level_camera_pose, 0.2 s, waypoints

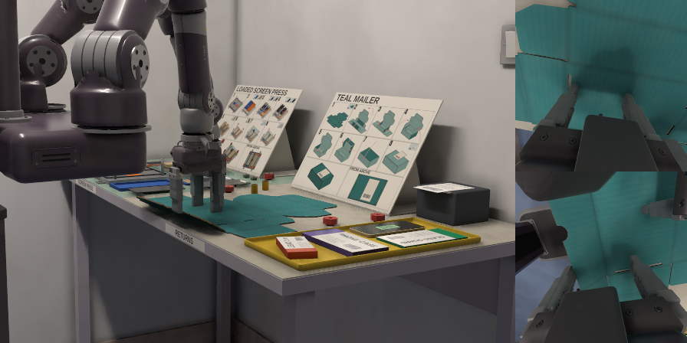R -124 305 1514, 1 100 5, 81 -4 58, 92. L -116 337 1663, 1 100 0, 58 0 -82, 75. Base. Camera 352, 0 15 99, 100 -1 0
R469576628501600505581496558092 L471584666501600500558500418075 B500500500

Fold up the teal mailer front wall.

R472573631502600505581495558091 L470587665500600499557500418075
